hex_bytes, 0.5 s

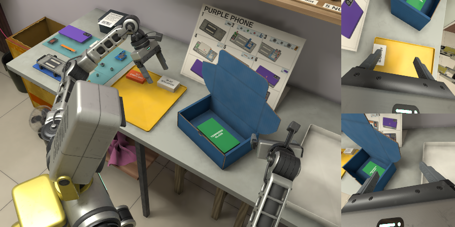R 319 806 636, 17 56 81, 98 0 -20, 110. L -45 852 1001, 45 84 -31, -57 0 -82, 89. Base. Camera 973, 1 73 68, 100 -1 0

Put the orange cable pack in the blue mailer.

8008008008008008000003206F861E8A67DD702318800800800
